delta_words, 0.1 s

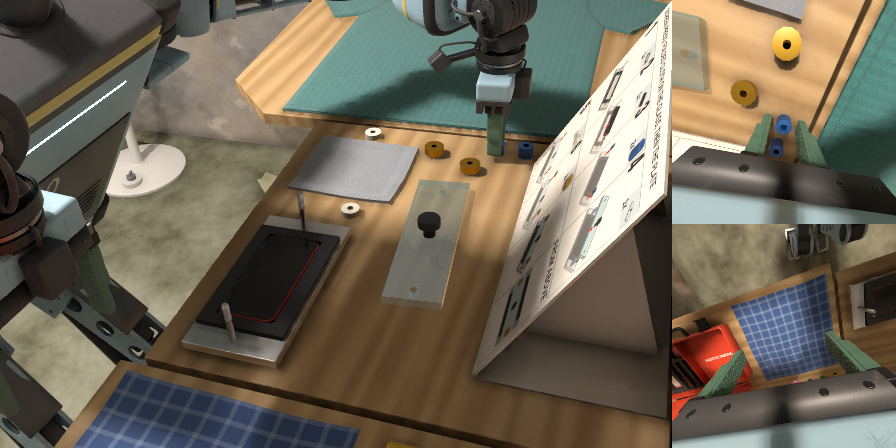R -276 443 448, 0 100 0, 43 0 90, 110. L 184 612 992, 0 100 0, 29 0 96, 34. Camera 635, -6 60 80, 100 9 0

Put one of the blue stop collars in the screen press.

L close 5
